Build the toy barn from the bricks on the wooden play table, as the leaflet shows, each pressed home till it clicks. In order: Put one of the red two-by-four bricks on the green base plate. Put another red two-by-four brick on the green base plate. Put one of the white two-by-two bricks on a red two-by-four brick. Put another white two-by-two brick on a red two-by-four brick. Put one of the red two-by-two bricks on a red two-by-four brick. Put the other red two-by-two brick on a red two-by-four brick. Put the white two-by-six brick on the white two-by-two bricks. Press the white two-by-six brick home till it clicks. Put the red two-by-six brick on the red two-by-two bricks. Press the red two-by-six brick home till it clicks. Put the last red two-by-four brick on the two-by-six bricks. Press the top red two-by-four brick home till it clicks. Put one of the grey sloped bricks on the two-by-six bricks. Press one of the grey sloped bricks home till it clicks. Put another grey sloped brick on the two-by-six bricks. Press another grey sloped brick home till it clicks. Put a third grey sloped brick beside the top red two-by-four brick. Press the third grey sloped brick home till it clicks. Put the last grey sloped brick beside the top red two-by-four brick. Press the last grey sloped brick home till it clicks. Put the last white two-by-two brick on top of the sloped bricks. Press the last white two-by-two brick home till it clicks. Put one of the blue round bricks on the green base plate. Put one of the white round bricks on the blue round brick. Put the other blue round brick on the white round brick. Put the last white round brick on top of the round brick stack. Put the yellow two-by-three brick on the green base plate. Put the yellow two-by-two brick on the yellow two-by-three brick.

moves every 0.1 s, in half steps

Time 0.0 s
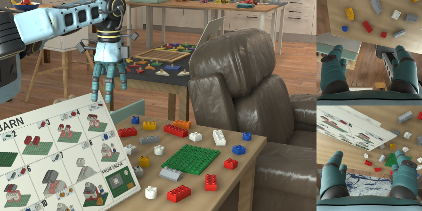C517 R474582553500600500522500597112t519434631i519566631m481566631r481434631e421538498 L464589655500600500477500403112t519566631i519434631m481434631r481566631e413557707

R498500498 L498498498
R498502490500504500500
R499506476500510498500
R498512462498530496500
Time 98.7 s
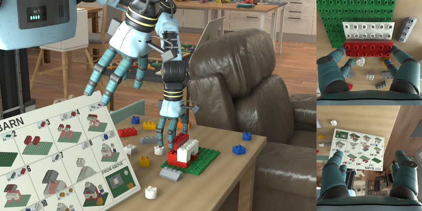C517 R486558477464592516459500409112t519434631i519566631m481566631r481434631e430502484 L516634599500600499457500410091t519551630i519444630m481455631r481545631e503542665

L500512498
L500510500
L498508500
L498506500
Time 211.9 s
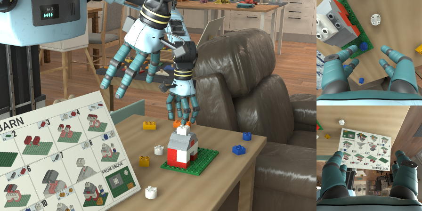C517 R494558490464592516459500409112t519434631i519566631m481566631r481434631e435503498 L526623620499600500442500581050t518533631i519467631m481467631r481533631e503539689

B539511501
B530509501
B518505500
hold
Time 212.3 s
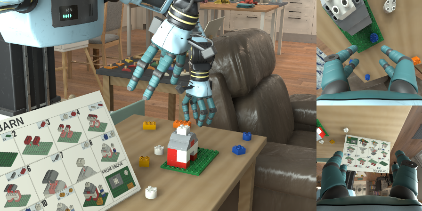C517 R505558487464592516459500409112t519434631i519566631m481566631r481434631e448502494 L537623617499600500442500581050t518533631i519467631m481467631r481533631e516539686

hold
hold
hold
hold
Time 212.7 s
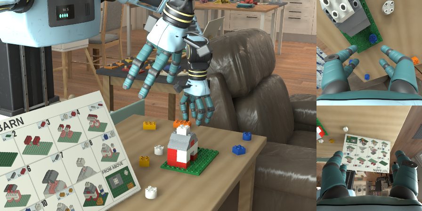C517 R503557488465592516459501409112t519434631i519566631m481566631r481434631e448502494 L536622617500600500442500581050t518533631i519467631m481467631r481533631e516539686

hold
hold
hold
hold
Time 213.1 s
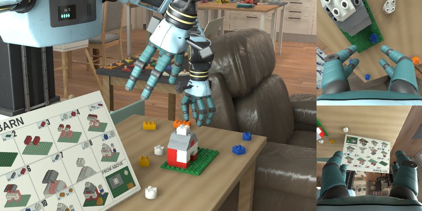C517 R504558488464592516459500409112t519434631i519566631m481566631r481434631e448502494 L536622617500600500442500581050t518533631i519467631m481467631r481533631e516539686

hold
hold
L486502501500494500500
L470504503500486500500
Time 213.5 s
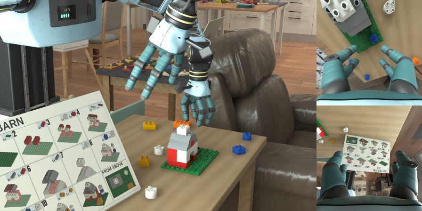C517 R504558487464592516459500409112t519434631i519566631m481566631r481434631e448502495 L535623617500600500440500580050t518533631i519467631m481467631r481533631e516539686

L446508504500464500500
L426512505500440500500
L412518506500422500500
L408520508500414500500
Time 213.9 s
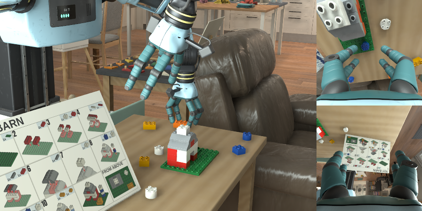C517 R504558487464592516459500409112t519434631i519566631m481566631r481434631e448502494 L524625618500600500417500556050t518533631i519467631m481467631r481533631e514540688

L406520508500410500500
L408520506500412500500
L420526505500426500500
L438532505500446500500
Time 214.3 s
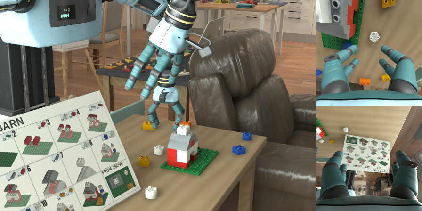C517 R504558487464592516459500409112t519434631i519566631m481566631r481434631e448502495 L509629619500600500401500512050t518533631i519467631m481467631r481533631e511543689

L462534504500468500500
L480530501
L492520502
hold
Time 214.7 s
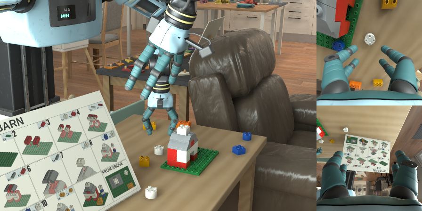C517 R504558487464592516459500409112t519434631i519566631m481566631r481434631e448502495 L506634619500600500400500502050t518533631i519467631m481467631r481533631e510547689

hold
hold
hold
L496510498
L496524496500498500500
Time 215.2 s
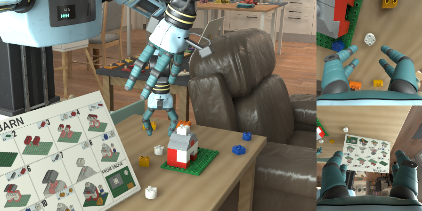C517 R504558487464592516459500409112t519434631i519566631m481566631r481434631e448502495 L506635619500600500400500502050t518533631i519467631m481467631r481533631e510547689

L494542494
L494552494500496500500e501526478
L496552494
L498546498t500496500i500504500m500504500r500496500
